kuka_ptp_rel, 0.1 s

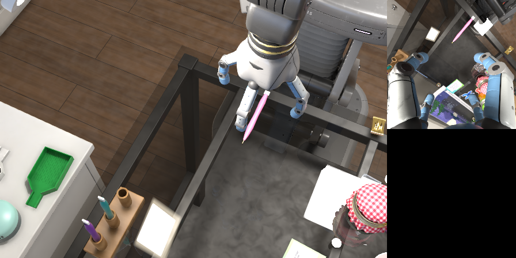R joints 3 28 80 0 72 -89, 447 -19 243, 0 0 -100, 7 100 0, 102, tips 0 -58 123, 57 0 123, 0 57 123, -57 0 123. Torso joints 185. Camera 815 63 838, -41 -22 -89, -44 90 -2

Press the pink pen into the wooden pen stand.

PTP_REL {A1 0.23, A2 -0.86, A3 2.68, A4 -0.02, A5 -1.78, A6 1.45}
GRIP(86.8)
SET_thumb({thumb_x 0.0, thumb_y 1.2, thumb_z -0.3})
SET_index({index_x -3.7, index_y 0.0, index_z -0.3})
SET_middle({middle_x 0.0, middle_y -3.7, middle_z -0.3})
SET_ring({ring_x 3.7, ring_y 0.0, ring_z -0.3})
